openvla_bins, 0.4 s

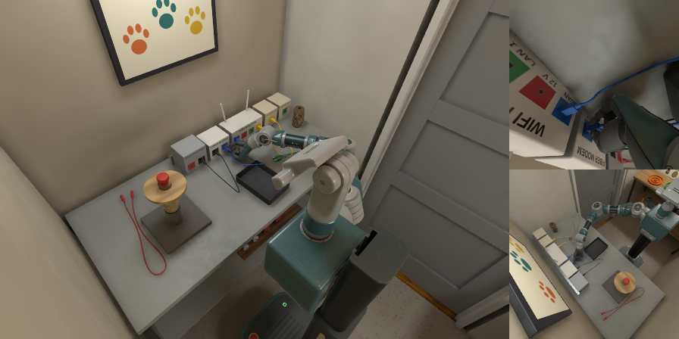R -124 -108 1356, -93 -20 31, 1 82 57, 0, tips 9 42 121, 16 61 126, 6 45 63, -10 43 56, -22 42 51. Base. Camera 961, 2 -69 -73

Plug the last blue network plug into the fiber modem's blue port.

126 132 127 128 128 128 0 126 113 139 124 142 141 128 128 131 128 127 130 128 127 130 128 128 128
